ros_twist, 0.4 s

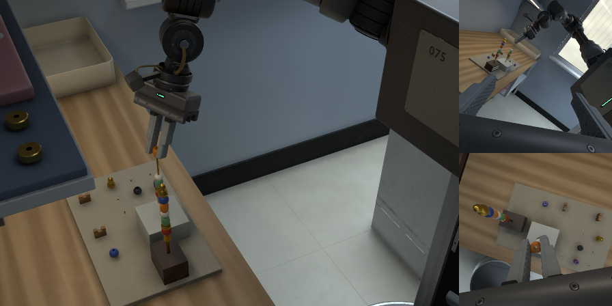R 537 -314 228, 38 14 -92, 39 -92 2, 15. L 352 246 335, 12 -99 -12, -93 -15 34, 110. Camera 915 523 972, -41 -65 -64, -84 54 0

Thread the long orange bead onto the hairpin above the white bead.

right_twist: {linear: {x: 0.000, y: -0.001, z: -0.010}, angular: {x: 0.00, y: 0.00, z: 0.00}}
right_gripper: {position: 0.012}
left_twist: {linear: {x: 0.000, y: 0.000, z: 0.000}, angular: {x: 0.00, y: 0.00, z: 0.00}}
left_gripper: {position: 0.110}
